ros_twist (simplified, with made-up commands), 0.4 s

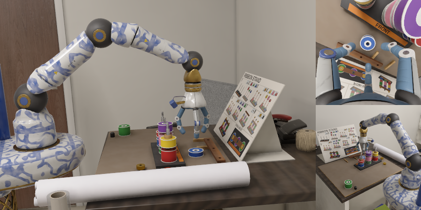R 597 -181 99, 0 0 -100, 28 96 0, 69, tips 0 -43 146, 37 21 146, -37 21 146. Base. Camera 68 -1286 449, 33 92 -20, 94 -35 -5

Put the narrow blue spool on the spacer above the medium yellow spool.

twist: {linear: {x: 0.006, y: -0.003, z: -0.086}, angular: {x: 0.02, y: 0.01, z: 0.23}}
gripper: {position: 0.070}
thumb: {thumb_x: 0.000, thumb_y: 0.000, thumb_z: 0.000}
index: {index_x: 0.000, index_y: 0.000, index_z: 0.000}
middle: {middle_x: 0.000, middle_y: 0.000, middle_z: 0.000}
cmd_vel: {linear: {x: 0.000, y: 0.000}, angular: {z: 0.000}}
